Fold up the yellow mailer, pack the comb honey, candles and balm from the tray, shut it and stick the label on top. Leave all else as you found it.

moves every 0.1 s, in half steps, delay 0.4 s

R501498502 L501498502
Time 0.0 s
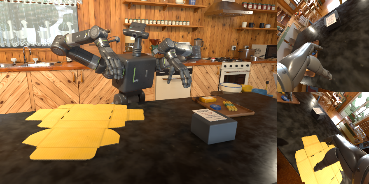C515 R470541481500600500563500422096t515488623i521606624m504606625r487607622l472604602e386509537 L553556497500600500437500577096t515512623i521394624m504394625r487393622l472396602e594521571

hold
R500498500499500498500
R496500497500498496500
R493504492501498490500
R493506488502496487500e482548485
R496510484503494485500e480560477
R500514479502490483500e483568470
R508518477501488481500e486572467
R517520477500484479500e492574461
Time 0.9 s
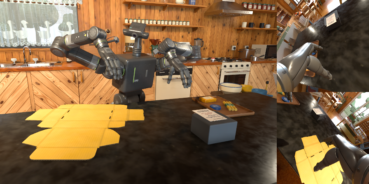C515 R469542480503600500564498423096t515488623i521606624m504606625r487607622l472604602e385511537 L553556497500600500437500577096t515512623i521394624m504394625r487393622l472396602e594521571

R527520478498482480500e500576452
R538520478497478483500e510572444
R552518482497476486500e519568436
R563516485496472489500e527556434
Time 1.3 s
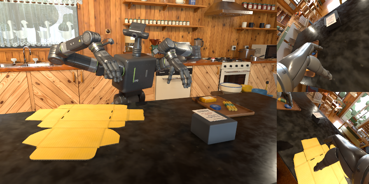C515 R469545476514599502567492427096t515488623i521606624m504606625r487607622l472604602e382523531 L553556497500600500437500578096t515512623i521394624m504394625r487393622l472396602e594521571

R570510490492470491500e535546432
R575508495490470494500e541532431
R576502496486472496500e544520439
R574498502486472499500
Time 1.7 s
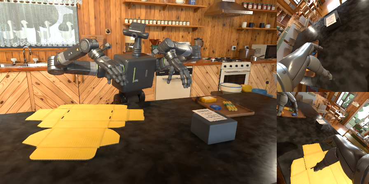C515 R476549472526596504576483437096t515488623i521606624m504606625r487607622l472604602e383537521 L553556497500600500437500578096t515512623i521394624m504394625r487393622l472396602e594521571

R569494505485474502500e549502448
R564492508483476503500
R555490508484480504500
R545492507484484504500
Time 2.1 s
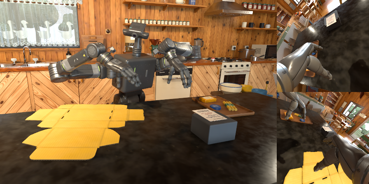C515 R490551470529595504585476454096t515488623i521606624m504606625r487607622l472604602e392544508 L553556497500600500437500577096t515512623i521394624m504394625r487393622l472396602e594521571

R535490505489488504500
R525492507490492503500
R515494506
R505496504497498499500e497482502
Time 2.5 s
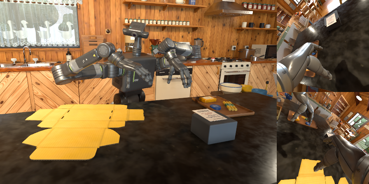C515 R503551470527596499592474471096t515488623i521606624m504606625r487607622l472604602e401545498 L553556497500600500437500578096t515512623i521394624m504394625r487393622l472396602e594521572

Re487468510
Re486470512 Le501500497
hold
R499498503500500500500
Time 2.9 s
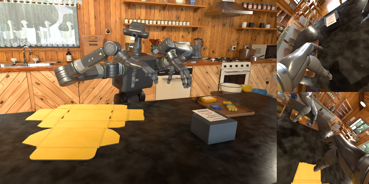C515 R508549470525597495594474479096t515488623i521606624m504606625r487607622l472604602e406545493 L553556497500600500437500577096t515512623i521394624m504394625r487393622l472396602e594521572

R500500504 Lm500501500
Li498500500m500515500r500508501l500501501
Li496500500m500547485r500538496l502520507
Li495500500m501554465r502562471l505552498
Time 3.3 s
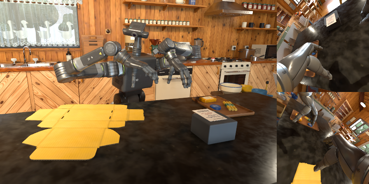C515 R508549470526596494594474479096t515488623i521606624m504606625r487607622l472604602e404541495 L553556497500600500437500578096t515512623i521394624m504394625r487393622l472396602e594521572

Lm502539454r502551450l507561471
Li498500500m502516466r503523453l505538452
Ll502511465
Ll500499484
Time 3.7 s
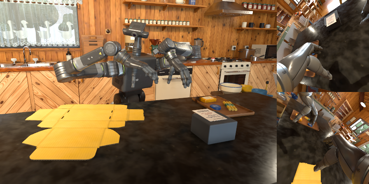C515 R508550471525597495594474479096t515488623i521606624m504606625r487607622l472604602e404541495 L553556497500600500437500577091t515512623i519394624m504417623r487409622l472402605e594521572

Lr500500498
Rm500499500 Lr500500499
Ri498500500m500485500r500492501l500499501 Ll500500499
Ri496500500m500453485r500462496l502480507
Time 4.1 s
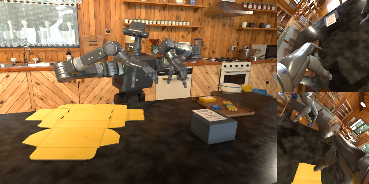C515 R508550471525597495594474479096t515488623i521606624m504606625r487607622l472604602e404541495 L553556497500600500437500577072t515512623i515395624m506456576r490460569l479462565e594521572

Ri495500500m501446465r502438471l505448498
Rm502461454r503449450l507439471
Ri498500500m502484466r503477453l505462452
Rl502489465
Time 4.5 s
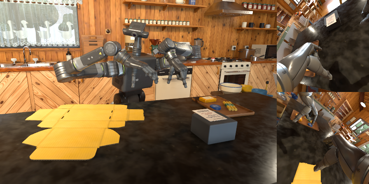C515 R508550471525597495594474479096t515488623i521606624m504602626r487604622l472604602e404541495 L553556497500600500437500578072t515512623i515394624m506457575r490460567l479461560e594521572

Rr500500492l500501484
hold
Rr500500499 B500498498
Rl500500499 B502491493
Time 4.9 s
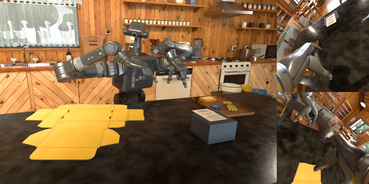C515 R508550471525597495594474479072t515488623i516604624m506545579r490540575l479538576e404541495 L553556497500600500437500578072t515512623i515394624m506457575r490460566l478461560e594521572

B503481486
B505470478
B506460470
L493498499 B507452464
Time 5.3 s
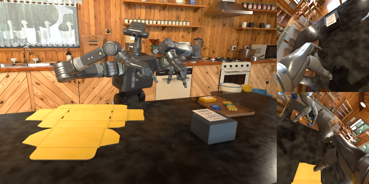C515 R508550471525597495594474479072t515488623i515606624m506543575r490540567l479539561e404541495 L553556497500600500437500578072t515512623i515394624m506457575r490460566l478461560e593521571

B507445459
B507441456
B508439454
B508438453
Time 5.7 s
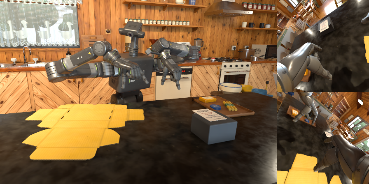C515 R493549462525597493593474474072t515488623i515606624m506543575r490540566l478539560e391541492 L540556486500600500441500581072t515512623i515394624m506457575r490460566l478461560e584521557

B508439454
B507441456
B507446459
B507452464
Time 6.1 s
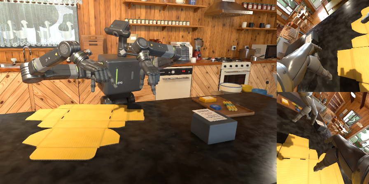C515 R458550445524597490589474463072t515488623i515606624m506543575r490540566l478539560e361541488 L507556463500600500452500588072t515512623i515394624m506457575r490460566l478461560e560520529

B506461471
B505469477
B503480485
B501491492
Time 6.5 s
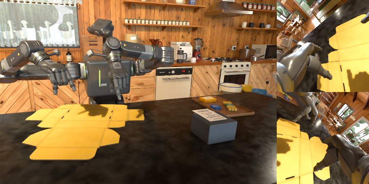C515 R417550432523597487583474451072t515488623i515606624m506543575r490540566l478539560e324541488 L467556443500600500465500593072t515512623i515394624m506457575r490460566l478461560e528520499

hold
hold
hold
hold
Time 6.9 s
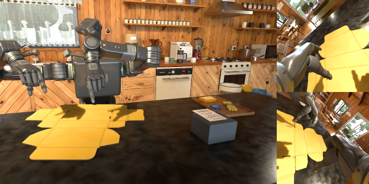C515 R400550428522597486580474446072t515488623i515606624m506543575r490540566l478539560e313541489 L451556437500600500470500595072t515512623i515394624m506457575r490460566l478461560e517521491

hold
hold
hold
hold
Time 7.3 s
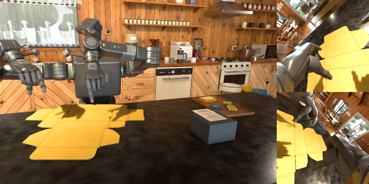C515 R400549429522597486580474446072t515488623i515606624m506543575r490540566l478539560e312541490 L451556437500600500470500595072t515512623i515394624m506457575r490460566l478461560e516521490

hold
hold
R503532505t500502500i500499500 L514498501497514502500t500498500i500501500
R506566506t500507502i500493502 L527500499494530501500t500493502i500507502
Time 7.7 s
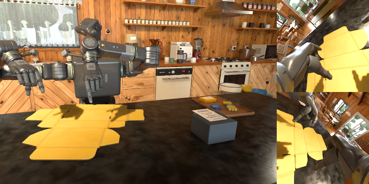C515 R399550429522597486580474446072t515488623i515606624m506543575r490540566l478539560e312541490 L450556437500600500470500595072t515512623i515394624m506457575r490460566l478461560e516521490

R508594507t500512501i500488501 L539502496492538502500t500488501i500512501
R508594507t500513500i500485497 L537502497490538503500t500487500i500515497
R507590508t500511496i500488494 L537500497491538505500t500489496i500512494
R506574506t500507495i500496496 L536500498490540503500t500493495i500504496
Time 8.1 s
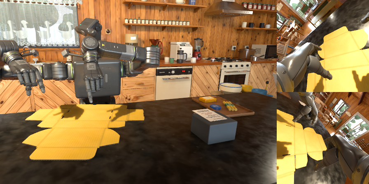C515 R399551429522597486580474446071t515488623i515605624m506543575r490540566l478539560e312541490 L451556437500600500473500596071t515512623i515395624m506457575r490460566l478461560e517521491

R505546504t500504494i500499497 L537502497492540502500t500496494i500501497
R502518503t500506502i500493500m500500499r500500499l501500499 L537502496490540503500t500494502i500507500m500500499r500500499l501500499
Rt500499501i500499499 L537502496493538504500t500501501i500501499
Rt499499498 L535502497493538504500t499501498e544528530
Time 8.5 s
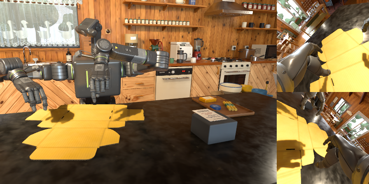C515 R400569429522597486580474446047t515504623i515587622m506543575r490540566l478539560e309545494 L458557435497600494498506600047t515496623i515413622m506457575r490460566l478461560e530526495

L536502498493540504500e540526530
Rm500500501 L537502497490540503500m500500501
Rt500500499r500500501 L539500496490538503500t500500499r500500501
L537502496492538502500
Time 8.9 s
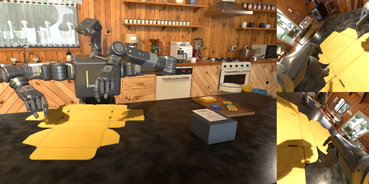C515 R401576430522597486580474446039t515509622i515583620m506543574r490540566l479539559e309545495 L464557434494599490524511596039t515491622i515417620m506457574r490460566l479461559e540533501

L537502496493540504500
L537502496490540503500
L537504496490540503500
L535512497492538502500
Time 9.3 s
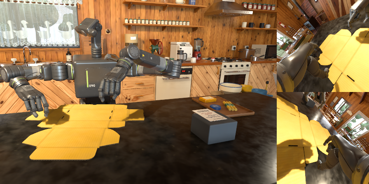C515 R401575430522597486580474446042t515508618i515585619m506543575r490540566l479539559e309545495 L472558433488598487550518585042t515492618i515415619m506457575r490460566l479461559e549540507

L530534497493532504500
L524556498495524503500
L514574501e507542512
L507576501e507536512
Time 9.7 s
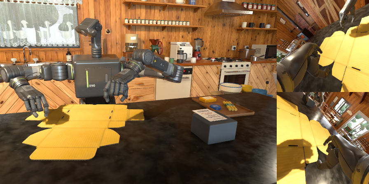C515 R401576430522597486580474446042t515508618i515585619m506543575r490540566l479539559e309545495 L478559431483597485568523570042t515492618i515414619m506457575r490460566l479461559e551545509

L502554503499502498500
hold
L499500503
hold
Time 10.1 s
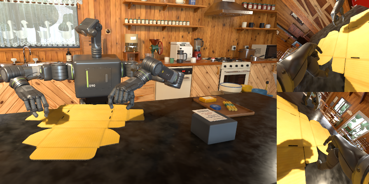C515 R401575430522597486580474446042t515508618i515585619m506543575r490540566l479539559e309545495 L482570431479597485578526557042t515492618i515414619m506457575r490460566l479461559e553555512

hold
hold
hold
R504496503 L502496503
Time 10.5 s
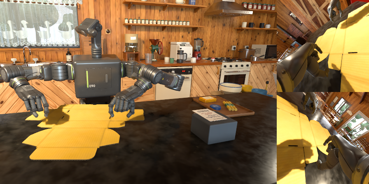C515 R401575430522597486580474446042t515508618i515585619m506543575r490540566l479539559e309545495 L482575431479597485579526556042t515492618i515414619m506457575r490460566l479461559e553556512

hold
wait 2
R505522504 L497524504
R506546503 L495546503
R506550503 L495550503
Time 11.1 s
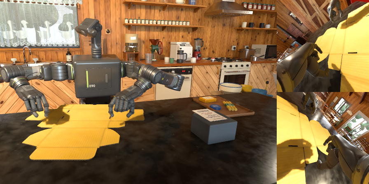C515 R401575430522597486580474446042t515508618i515585619m506543575r490540566l479539559e309545495 L482575431479597485579526556042t515492618i515414619m506457575r490460566l479461559e553556512

R503528501 L499528503
R502510503 L499510503
hold
hold
